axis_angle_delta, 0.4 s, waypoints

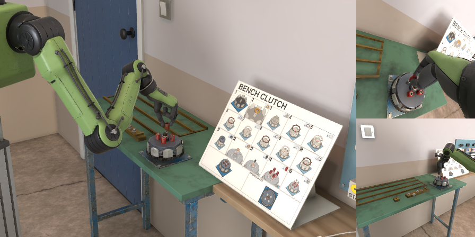R 430 -356 119, 1 -1 -100, 58 -81 1, 3, tips 15 35 124, 15 61 125, 7 44 63, -10 42 56. Base. Camera -916 -1302 844, 76 51 -40, 56 -83 1

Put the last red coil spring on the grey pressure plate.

position: 0.0 0.0 -0.7; rotation: -0.25 -0.19 0.95 1.5; gripper: 0.0; thumb: 0.1 1.0 -0.3; index: 0.2 -0.9 -0.3; middle: 0.0 0.0 0.0; ring: 0.0 -0.1 0.0
base: 0.0 0.0 0.0
